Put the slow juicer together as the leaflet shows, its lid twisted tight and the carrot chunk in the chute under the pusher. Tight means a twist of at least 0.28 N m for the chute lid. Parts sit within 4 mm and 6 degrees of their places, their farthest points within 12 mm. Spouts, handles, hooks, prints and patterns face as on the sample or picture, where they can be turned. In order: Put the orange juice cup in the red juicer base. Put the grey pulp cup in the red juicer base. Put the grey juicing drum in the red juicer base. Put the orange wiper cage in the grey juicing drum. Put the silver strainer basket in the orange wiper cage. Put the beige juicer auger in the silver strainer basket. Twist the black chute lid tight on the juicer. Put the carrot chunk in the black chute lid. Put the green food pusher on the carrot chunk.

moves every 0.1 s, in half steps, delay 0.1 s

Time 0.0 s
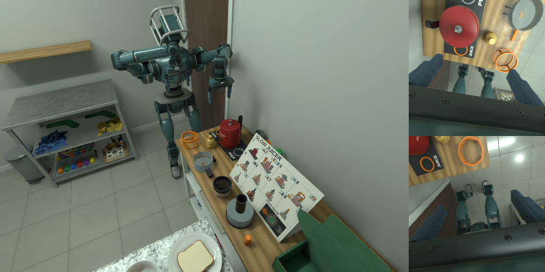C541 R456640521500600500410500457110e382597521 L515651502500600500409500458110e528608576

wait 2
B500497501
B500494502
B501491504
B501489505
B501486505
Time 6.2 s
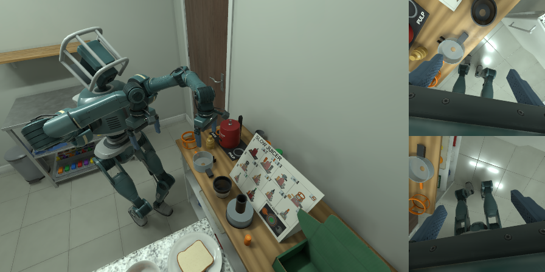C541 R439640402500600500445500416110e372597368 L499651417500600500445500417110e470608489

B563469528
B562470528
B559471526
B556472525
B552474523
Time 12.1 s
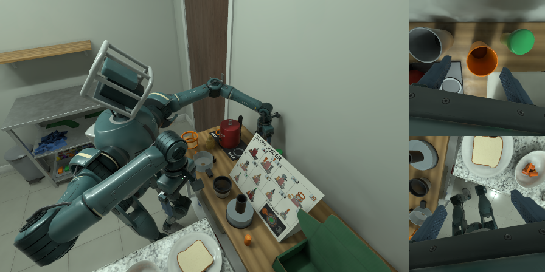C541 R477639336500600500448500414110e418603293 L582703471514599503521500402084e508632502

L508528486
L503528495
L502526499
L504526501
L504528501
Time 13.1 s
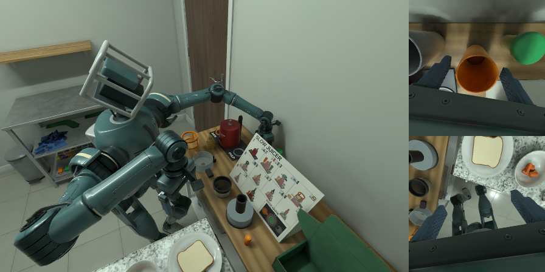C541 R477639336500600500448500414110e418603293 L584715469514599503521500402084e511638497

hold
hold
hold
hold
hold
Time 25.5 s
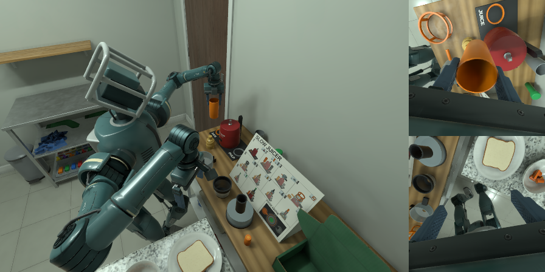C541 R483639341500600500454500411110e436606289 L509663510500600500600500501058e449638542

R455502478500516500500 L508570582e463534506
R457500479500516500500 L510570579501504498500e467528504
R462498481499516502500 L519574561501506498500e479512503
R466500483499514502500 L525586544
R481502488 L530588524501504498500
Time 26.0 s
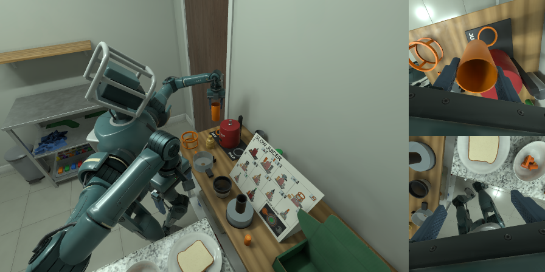C541 R472639336500600499441500419110e426609284 L513683529499600499600501496058e441646543

R496500496500502500500 L534582508501504498500
R500500500 L530566497
L522544495
L511522496
hold
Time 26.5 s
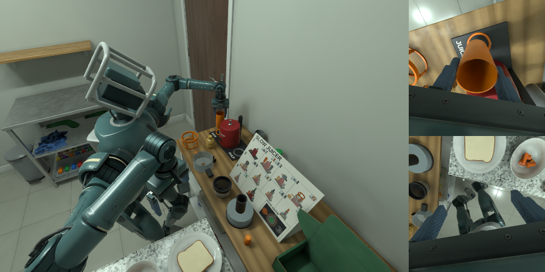C541 R470640335500600499440499420110e424611283 L520701531500600500600500494058e445642543

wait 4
L501498498
hold
hold
hold
L504514502
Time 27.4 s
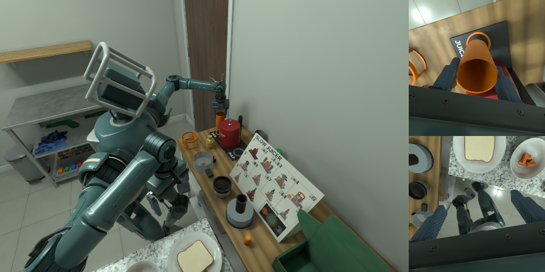C541 R470640335500600499440499420110e424611283 L520701530500600500600500494058e445642543

L508530502
L505534503
L502532501
L500530500
L500528500
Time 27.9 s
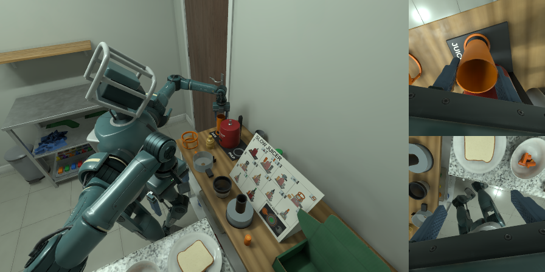C541 R470640335500600499440499420110e424611283 L521708530500600500600500494058e447641542

L500522500
L500516500
L499508502
hold
L500500500
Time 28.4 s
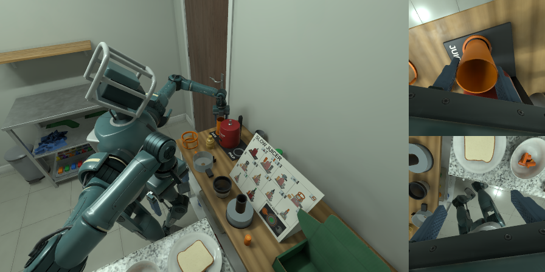C541 R470640335500600499440499420110e424611283 L521713530500600500600500494058e448641542

hold
L500500500500500500515
hold
hold
hold
hold
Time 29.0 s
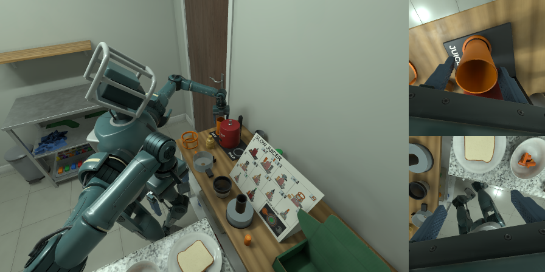C541 R470640335500600499440499420110e424611283 L521713531500600500600500494073e448641542

hold
L500480500
L501458498
L500446500
L501436498502504501512
L510414494507514499500
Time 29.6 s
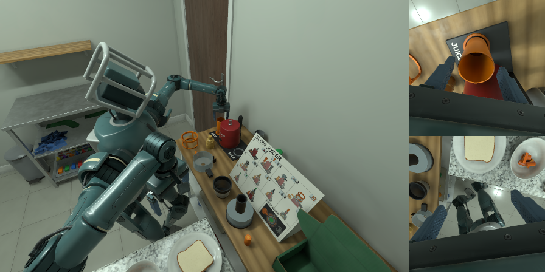C541 R470640335500600499440499420110e424611283 L521706531500600500600500494073e447641542

L522396487512524499500
L547398472514528498500
L571416457514530498500
L591442443513530497500
L602466434513528495500
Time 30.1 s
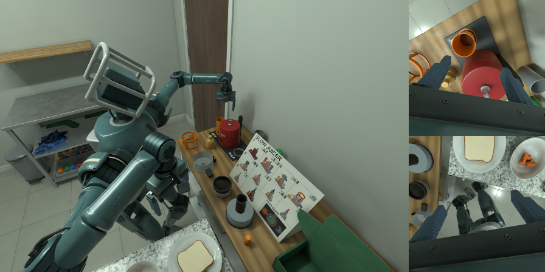C541 R470639335500600499440499420110e424611283 L531681524503599510596500473085e457634539

L606484430513530495500
L606496430513530493500
L607510433511530492500
L604524434511530492500
L596550441512530490500
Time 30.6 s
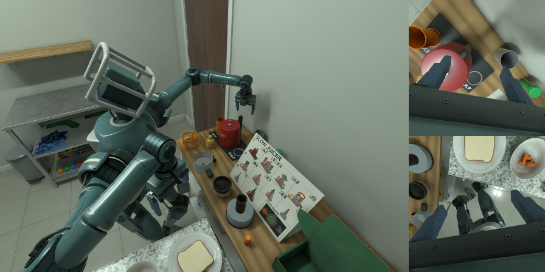C541 R470640335500600499440499420110e424611283 L559676506511598519585501448085e482624522

L583574450512530488500
L557590466510526489500
L536594482507524490500
L518576495505518494500
L506552501503510495500
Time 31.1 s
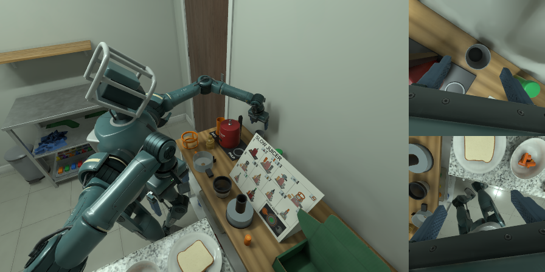C541 R470640335500600499440499420110e424611283 L578696493524594524569500428085e495631508

L502526501502504496500
hold
hold
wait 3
L499500502
hold
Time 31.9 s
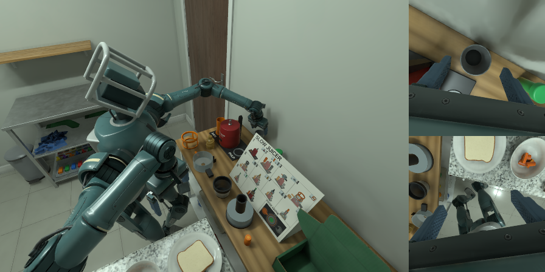C541 R470640335500600499440499420110e424611283 L579703493527593524566500425085e496634508

hold
hold
L504512502
L506526505
L506530505
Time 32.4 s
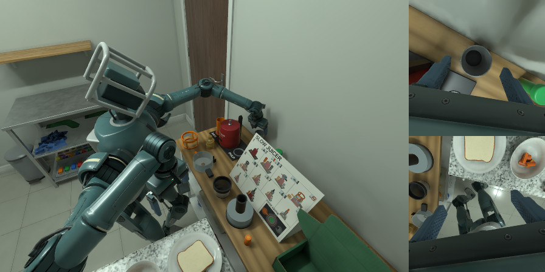C541 R470640335500600499440500420110e424611283 L579704494527593524566500425085e496635508

L504528504
L504526504
L504526504
L504526504
L505524503
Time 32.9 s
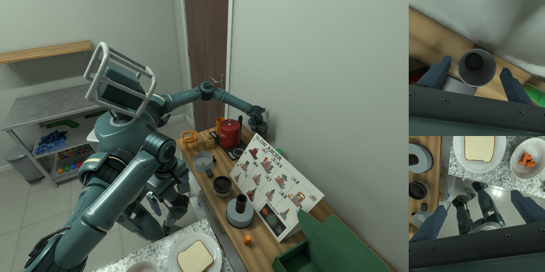C541 R470640335500600499440499420110e424611283 L580712495527593524566500425085e497639506

L504514502
hold
hold
L498500499500500500469
hold
hold
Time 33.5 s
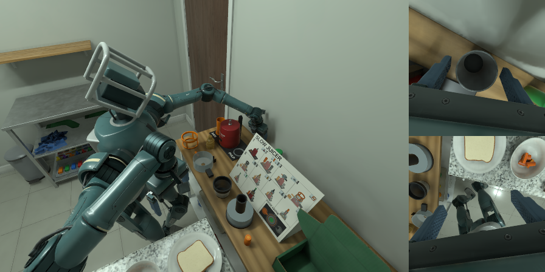C541 R470640335500600499440499420110e424611283 L581715495527593524566500425079e498640505

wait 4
L500500500500500500493
hold
hold
L500500500500500500504
hold
hold
L500480500
L495460497500498500500
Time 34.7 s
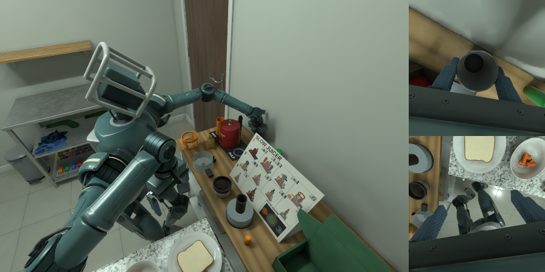C541 R470640335500600499440499420110e424611283 L581715495527593524566500425059e498640505

L470452480500492500500e488464519
L439460461500484500500e482462527
L423470448499480502500e481466524
L418478446499478502500
L417484447499478502500
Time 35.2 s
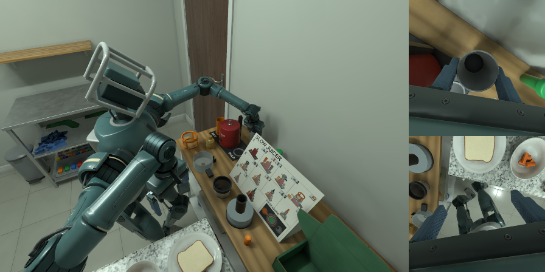C541 R470640335500600499440499420110e424611283 L570704488525593526573500431059e494632511

L422486450499478502500
L441490462500484500500
L459494471500490500500
L478498485
hold
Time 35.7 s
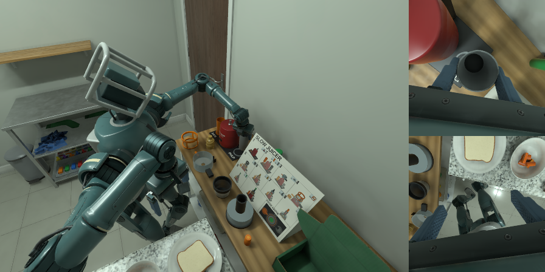C541 R470640335500600499440499420110e424611283 L552701477521593530583500444059e491629513

hold
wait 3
L501500498
hold
hold
hold
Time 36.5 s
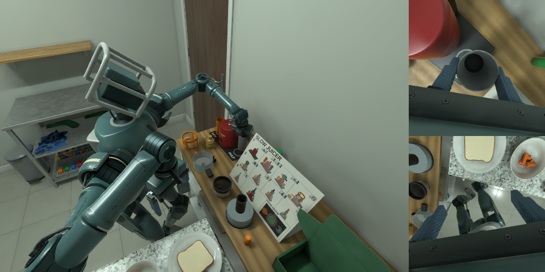C541 R470640335500600499440499420110e424611283 L551701476520593530583500444059e492629513

L486506506
L473512513
L478518513
L489522508
L496526503
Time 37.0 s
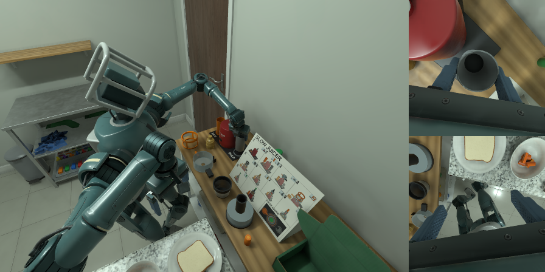C541 R470639335500600499440499420110e424611283 L548704478521593530583500444059e489630516

L500526500
L500526500
L500524500
L500520500
L500514500
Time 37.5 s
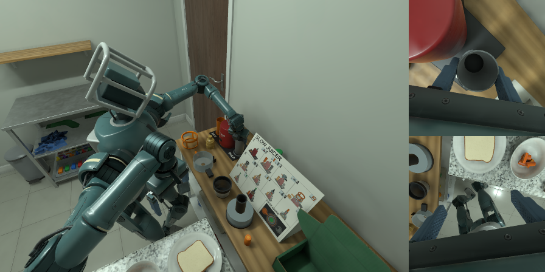C541 R470640335500600499440499420110e424611283 L547711478520593530583500444059e490632516

L500506500
hold
hold
L500502500499500502513
hold
hold
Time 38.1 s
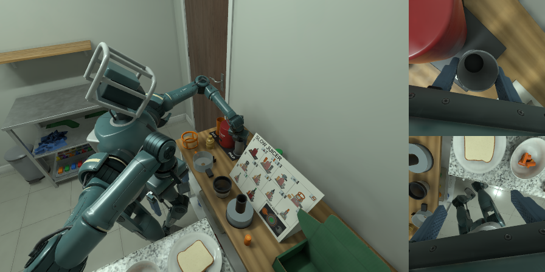C541 R470640335500600499440499420110e424611283 L547712478520593530583500444059e491633515

hold
hold
hold
L497480496
L495460493
L496446491
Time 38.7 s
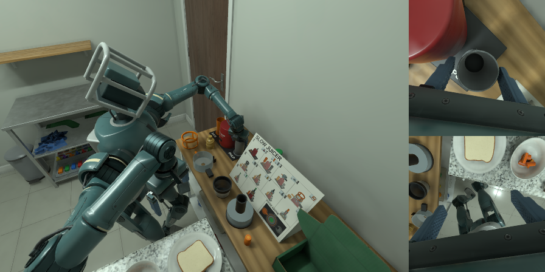C541 R470640335500600499440499420110e424611283 L547711478520593530583500444072e490633516

L488448488500498500460e495474502
L454464471493492505500
L417486452484486510500
L398504440480484513500
L391516437479482512500
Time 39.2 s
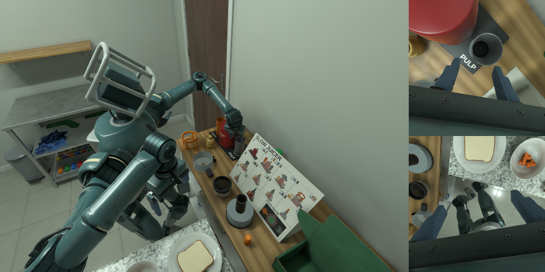C541 R470640335500600499440499420110e424611283 L537701471515596525586500449050e488628518

L389526436479480512500
L394534439479482512500e496514507
L410546444478484509500e500518500
L427556455480484508500
L455554473486488506500
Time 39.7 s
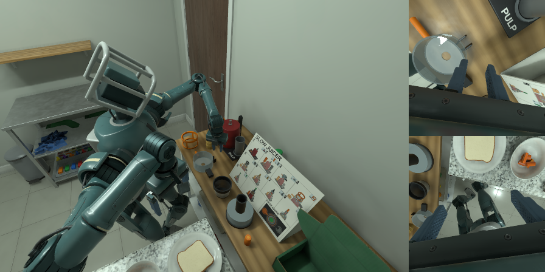C541 R470640335500600499440499420110e424611283 L509708455503600507593500463032e486632520

L479542488491494504500
L493524496
hold
hold
R500500500
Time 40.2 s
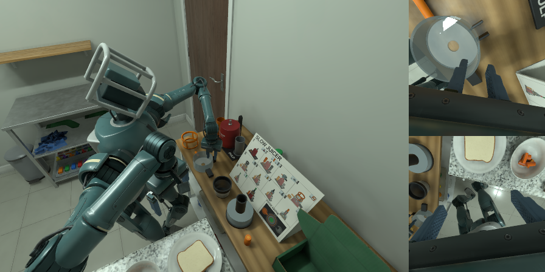C541 R470639335500600499440499420110e424611283 L503717451500600500595500469032e487637520

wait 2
L504516497500502500500
L504532496498504499500
L503538499
L502536501500502500500
L500534500
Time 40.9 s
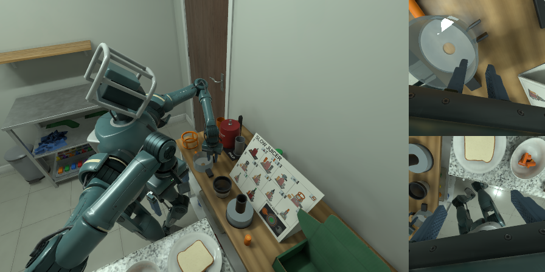C541 R470639335500600499440499420110e424611283 L504724451500600500594500467032e488639519

L500530500
L500518500
hold
hold
L500500500500500500468
hold
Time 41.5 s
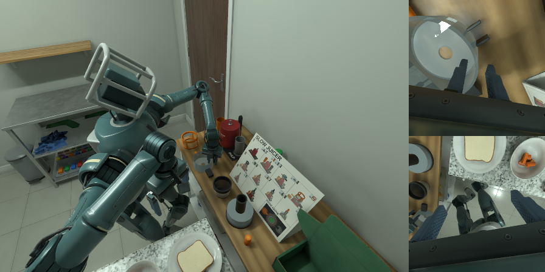C541 R470639335500600499440499420110e424611283 L504729451500600500594500466032e489642518

hold
hold
hold
hold
hold
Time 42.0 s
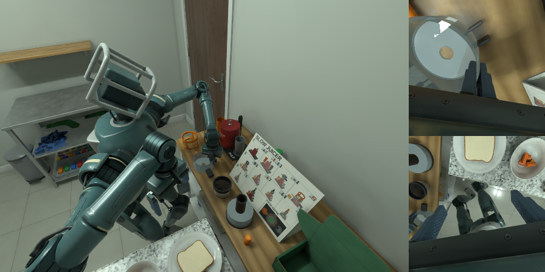C541 R470639335500600499440499420110e424611283 L504729451500600500594500466005e489642518

hold
L500478500
L500454500e494476508
Re498494499 L501422503e486462515
L506398505500498500500e478456522
L515384514e470456525
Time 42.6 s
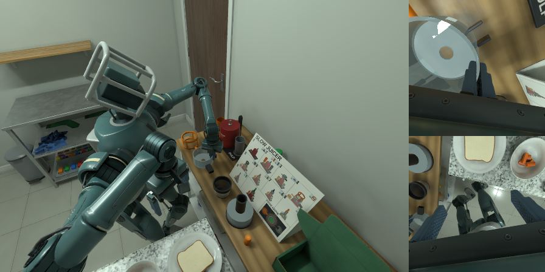C541 R470640335500600499440499420110e424610283 L504716451500600500594500466004e487637520

L523382525e466462528
L536390540e464470527
L549400554500498500500e466476523
L561418566e466484523
L569434577
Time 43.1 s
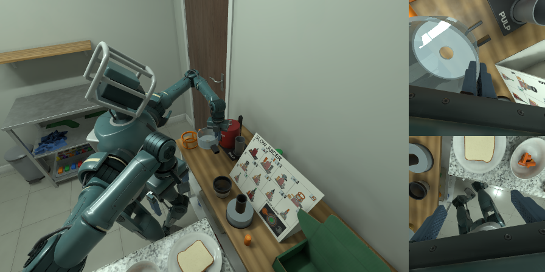C541 R470639335500600499440499420110e424610283 L513687461500600499595499468004e478628527

L576448585502498501500
L579460588
L582466592500498500500
L582470592
L574480584
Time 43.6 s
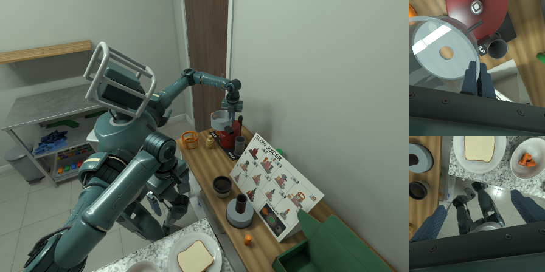C541 R470639335500600499440499420110e424611283 L534674485500600499595500469004e473627530

L566488573503498499500e520486483
L549500554e516490486
L531510531
L515510514
L504504504
